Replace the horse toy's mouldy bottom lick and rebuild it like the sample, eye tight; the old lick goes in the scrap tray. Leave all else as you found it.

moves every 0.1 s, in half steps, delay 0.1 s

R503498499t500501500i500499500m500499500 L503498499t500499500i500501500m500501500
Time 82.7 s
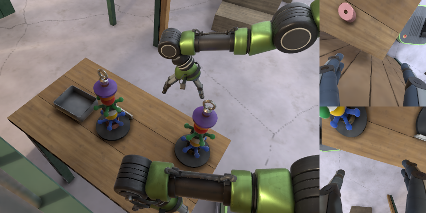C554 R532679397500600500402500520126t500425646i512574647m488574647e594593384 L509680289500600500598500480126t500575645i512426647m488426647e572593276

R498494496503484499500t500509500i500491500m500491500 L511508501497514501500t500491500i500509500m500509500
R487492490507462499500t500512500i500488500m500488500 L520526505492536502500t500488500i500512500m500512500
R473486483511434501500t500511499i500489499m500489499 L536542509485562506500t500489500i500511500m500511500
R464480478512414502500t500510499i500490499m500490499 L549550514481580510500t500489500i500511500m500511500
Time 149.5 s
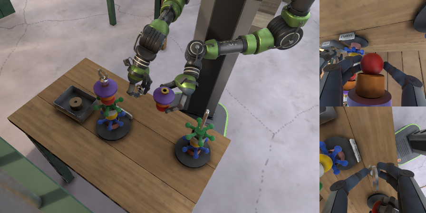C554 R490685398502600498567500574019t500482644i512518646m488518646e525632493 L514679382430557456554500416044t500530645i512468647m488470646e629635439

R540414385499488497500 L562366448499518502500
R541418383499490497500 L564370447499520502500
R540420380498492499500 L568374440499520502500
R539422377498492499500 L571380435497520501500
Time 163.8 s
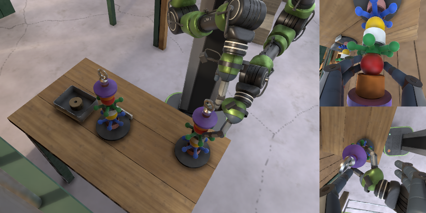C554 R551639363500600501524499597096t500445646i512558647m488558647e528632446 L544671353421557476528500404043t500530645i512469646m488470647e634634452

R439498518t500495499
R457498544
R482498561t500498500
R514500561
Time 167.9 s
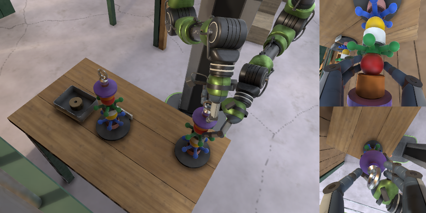C554 R544645352500600500504500600040t500471646i512529647m488528647e525631443 L544671353421557476528500404043t500530645i512469646m488470646e634634452

Rt500512500i500487500m500488500
Rt500504499i500497499m500497499
Rt500510496i500492497m500493497
R499500502500506500500t500518491i500486494m500487494
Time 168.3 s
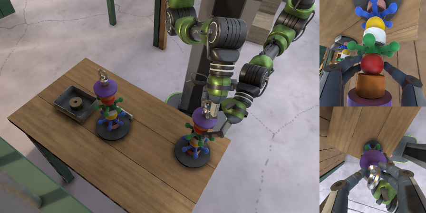C554 R544645352500600500504500600022t500480646i512520647m488519647e525631443 L544671353421557476528500404043t500530645i512469646m488470646e634634452

R498500503500536500500t500522489i500483493m500483493
R498498503500572500500t500521490m500484494
R498498503499602502500i500483494
R498496503499616502500i500484494
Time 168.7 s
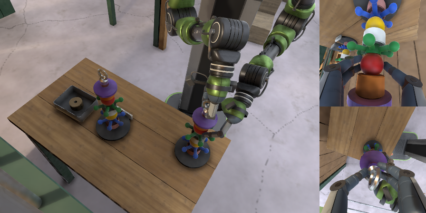C554 R543646352500600501525499597018t500483644i512518646m488518645e527630441 L544671353421557476528500404043t500530645i512469646m488470646e634634452

R500496504499616502500
R500496504499608502500
R500496504499592502500
R500496504499576502500
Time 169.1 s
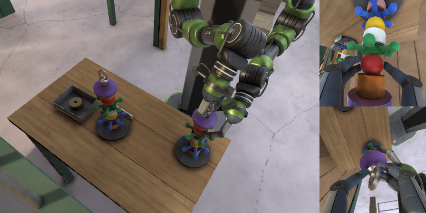C554 R543646352500600501576500565018t500483644i512518646m488518645e531628436 L544671353421557477528500404043t500530645i512469646m488470646e634634452

R500496504499550502500
R501496503500528500500
hold
hold
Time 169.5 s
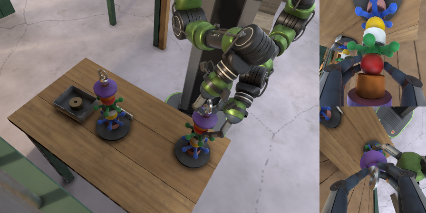C554 R543646353500600500591500542018t500483644i512517646m488518645e532627433 L544671353421557477528500404043t500530645i512469646m488470646e634634452

hold
R501496503t500516494i500488496m500488496
Rt500505498i500496499m500496499
Rt500499500i500501500m500501500
R501496503500494500500t500498500i500502500m500502500
R501496503500460500500t500498500i500503500m500503500
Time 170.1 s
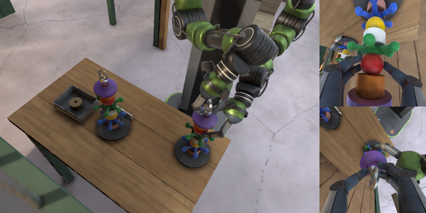C554 R543645353500600500591500541020t500481645i512518646m488519646e532627433 L544671353421557477528500404043t500530645i512469646m488470646e634634452

R502498501500420500500t500497500i500504500m500504500
R501500503500388500500t500490500i500509500m500508500
R501500503498378499500t500488500m500508500
R499500502498388499500t500493500i500506500
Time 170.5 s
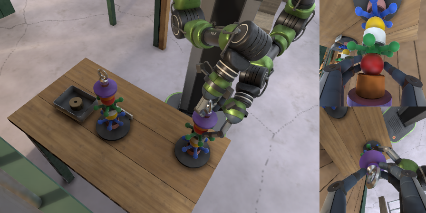C554 R543645353500600501566499575035t500473645i512525646m488525646e529629439 L544671353421557477528500404043t500530645i512469646m488470646e634634452

R500498500498408499500t500498501m500503501
R500498500497440501500
Ri500501500
hold
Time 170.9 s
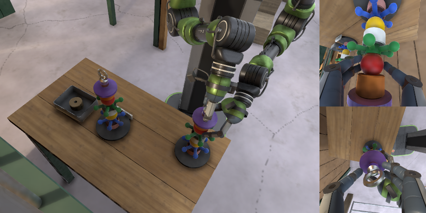C554 R544645352499600500523500597043t500469646i512529646m488530647e526631442 L544671353421557476528500404043t500530645i512469646m488470646e634634452

hold
hold
Rt500505500i500496501m500495500
Rt500513500i500489501m500487500
Rt500513500i500488500m500487500
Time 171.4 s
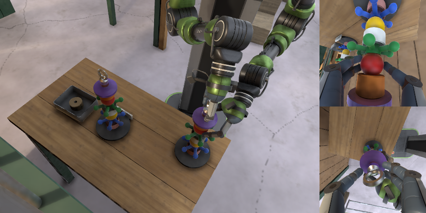C554 R544645352499600500521500598039t500472646i512528647m488527647e526631443 L544671353421557476528500404043t500530645i512469646m488470646e634634452

Rt500508500m500492500
Rt500507497i500494498m500495498
Rt500514493i500489496m500489495
R499500502501506498500t500522490i500484494m500483493
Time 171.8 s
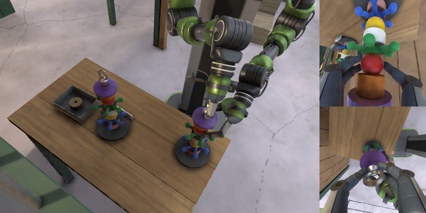C554 R543645352499600500521500598020t500481645i512519646m488518646e526631443 L544671353421557476528500404043t500530645i512469646m488470646e634634452

R498498503501540498500t500522490i500483494
R498498503500580500500m500483493
R498498503500612500500
R497498505499624502500i500484494
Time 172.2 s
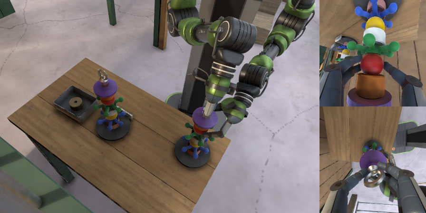C554 R543645353500600501551499586018t500482645i512517646m488517646e528630440 L544671353421557477528500404043t500530645i512469646m488470646e634634452

R500498504499614502500
R501498503499596502500
R501498503499564502500
hold
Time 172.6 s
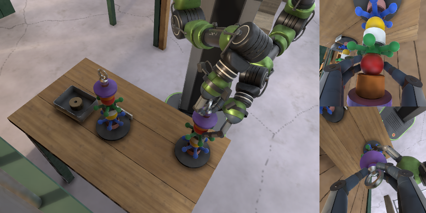C554 R543645353500600500589500546018t500482645i512516646m488518646e532627434 L544671353421557477528500404043t500530645i512469646m488470646e634634452

hold
hold
hold
Rt500516493i500491496m500485495 Lt500483496i500515496m500514496
Rt500506498i500497499m500495499 Lt500494499i500505499m500505499
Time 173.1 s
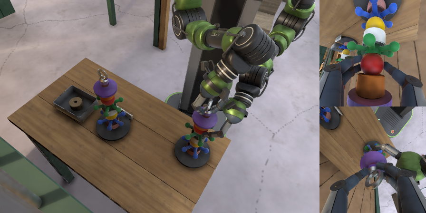C554 R543645353500600500591500541018t500482644i512515646m488519646e532627433 L544671353421557477528500404043t500530645i512469646m488471646e634634452

Rt500499500i500501500m500501500 Lt500501500i500499500m500499500
Rt500498500i500502500m500502500 Lt500502500i500498500m500498500
Rt500497500i500503500m500503500 Lt500503500i500497500m500497500
R500496500t500497500i500504500m500504500 L503500502t500503500i500496500m500496500
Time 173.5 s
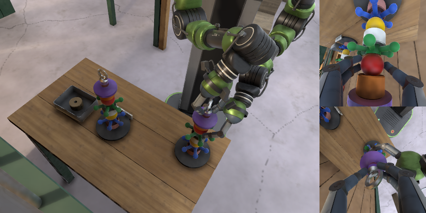C554 R543645353500600500591500541023t500479645i512519646m488521647e532627433 L544671353422557477528500404049t500533645i512467646m488468646e634634452

R499484506498498499500t500487500i500514500m500511500 L523484508t500512500i500488500m500487500
R496470516497496498500t500480501i500524500m500519500 L546466517t500517500i500484500m500483500
R486464541491486495500t500480500i500522500m500519500 L570446526
R473466565486478492500t500487500i500513500 L582430530500502500500i500493500
